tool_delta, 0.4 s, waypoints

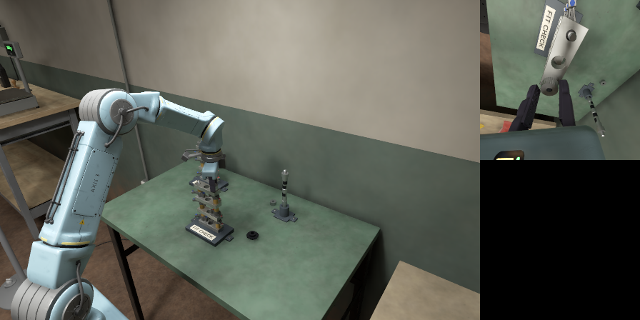R -113 560 910, 0 100 2, 7 -2 100, 33. Base. Camera 767, -2 47 88, 100 5 0

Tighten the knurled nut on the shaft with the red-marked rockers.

R512494500500499396500 B500500500
